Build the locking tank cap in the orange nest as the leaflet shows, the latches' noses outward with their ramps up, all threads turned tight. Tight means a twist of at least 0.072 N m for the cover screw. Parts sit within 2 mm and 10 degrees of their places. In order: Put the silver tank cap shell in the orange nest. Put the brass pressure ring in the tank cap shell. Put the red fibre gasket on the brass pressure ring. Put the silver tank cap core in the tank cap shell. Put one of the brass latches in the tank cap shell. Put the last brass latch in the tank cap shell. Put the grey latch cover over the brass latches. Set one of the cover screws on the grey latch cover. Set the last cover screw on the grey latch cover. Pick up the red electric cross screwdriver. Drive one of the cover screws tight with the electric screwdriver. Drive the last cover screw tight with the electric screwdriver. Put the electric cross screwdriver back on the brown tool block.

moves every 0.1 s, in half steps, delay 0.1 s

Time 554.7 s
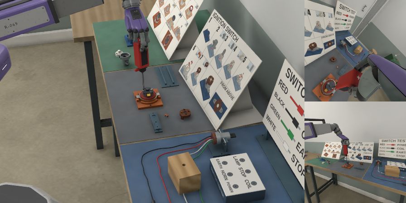C536 R481725652498600501534502406035t508519622i523568622m506572623r492529564l483531556e446679669

hold
R498500498t520543481
R498496498
R498496498500500500500t521543481
R498494498500494500500
R498494498500486500500
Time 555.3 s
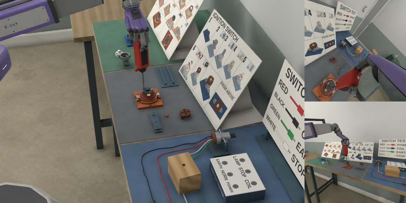C536 R481725652498600501537502407036t510519622i523568622m506571623r492529564l483531556e445678669

R498494498502480500500
R498494498500472500500
R498494500500468500500t517543480i497480494
R498494500500466500500
R498494500500466500500t512543480m500479491
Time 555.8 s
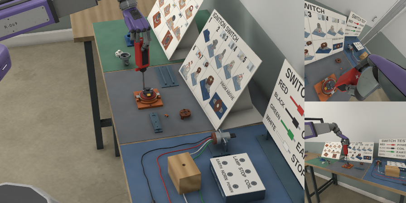C536 R481724652497600500560502420035t520519622i521570623m505569622r492529564l483531556e439678665

R498492498500470498500t509542481m500481491
R498492498500474498500
R498492498500480500500t502541482i500479494
R498492498502488500500
Rt497539483i500478494m500483493
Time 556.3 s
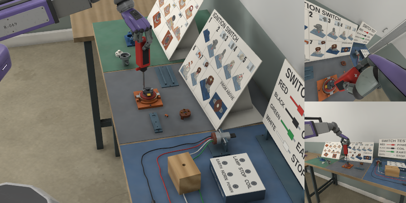C536 R482724652497600500576502435034t528521622i521571623m505567622r492529564l483531556e436678661

R496494498500500498500
R496494500t495539483
Rt494539483
hold
R498490496t494539483m500482492
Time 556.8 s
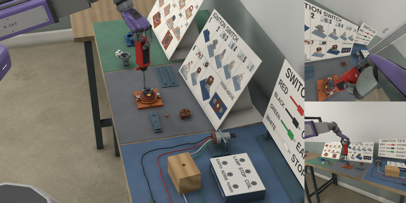C536 R482724652497600500576502435034t524520622i521571623m505568623r492529564l483531556e435678661

R499480494
R505466478t495539483i500478494
R512456453500506500500
R519454426500510500500
R524460406500514500500t499539484i498479495m499479491
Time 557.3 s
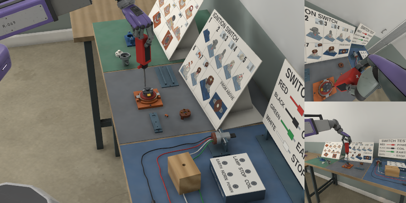C536 R483718647497600500575502433036t517520622i523571623m507570623r492529564l483531556e437674658

R527468394500516500500
R529476393500516500500
R530480389500516498500
R529484391500516498500
R528486389500518498500t505540483m499477490
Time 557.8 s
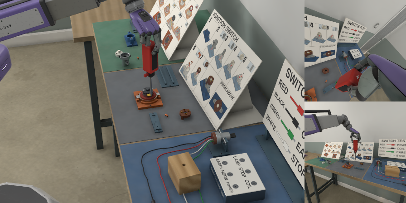C536 R492711619497600501564503423036t512520622i523570623m507571623r492529564l483531556e448667636

R529488391498518500500
R530490389498516500500
R530492389498516500500
R528494389500516498500t507540483m497477490
R527496391500518498500
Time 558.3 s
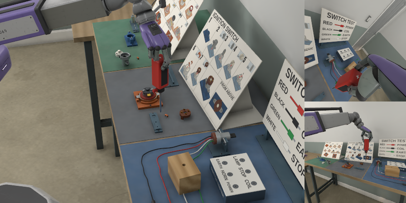C536 R500710592497600502553503415036t512520622i523570623m508571623r492529564l483531556e459665615

R530496389498518500500
R530498389498516500500
R529500391498516500500
R527504391500516498500
R529506393500516498500
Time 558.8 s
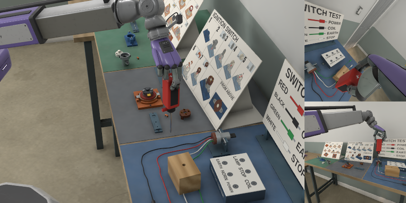C536 R508711565497600502540503408036t514520622i522570623m506571623r492529564l483531556e471666594

R529508395498516498500
R526510404498516500500
R520512422498512500500
R513514445500508500500
R506514465500506500500
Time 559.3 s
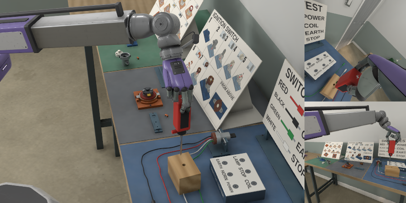C536 R514715543498600502530503404036t514520622i522570623m505571623r492529564l483531556e480668576

R502510482
R501504494
hold
hold
hold
hold
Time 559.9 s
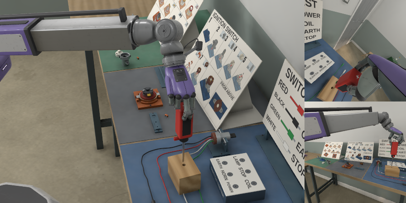C536 R515717541498600502528503404036t514520622i522570623m505571623r492529564l483531556e481670574

hold
hold
R498496502
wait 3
R496504498498500498500
R496512498498500496500
R496522498498500496500
